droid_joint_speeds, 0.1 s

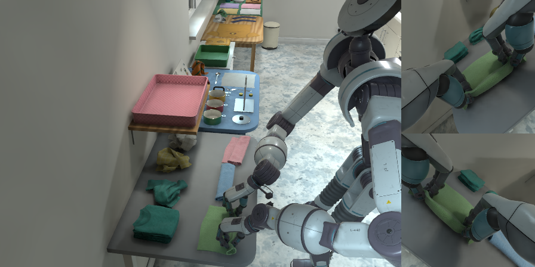R joints 45 9 -79 103 -7 -86 71, 487 223 767, 7 0 -100, 98 16 7, 0, tips 24 42 155, 32 64 156, 4 59 154. L joints 17 75 -45 117 13 -34 60, 488 384 766, 7 0 -100, -98 19 -7, 1, tips 22 -45 153, 28 -67 155, 6 -65 154. Torso joints 535. Base. Camera 456 1285 1892, 13 -82 -56, -99 -15 -1

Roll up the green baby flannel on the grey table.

[-0.08, 0.02, -0.04, 0.11, -0.09, -0.08, 0.03, 1.00, 0.000, 0.000, 0.000, 0.000, 0.000, 0.000, 0.000, 0.000, 0.000, -0.19, 0.10, 0.07, 0.12, -0.21, 0.01, 0.23, 1.00, 0.000, 0.000, 0.000, 0.000, 0.000, 0.000, 0.000, 0.000, 0.000, 0.000, 0.000, 0.000, 0.00]
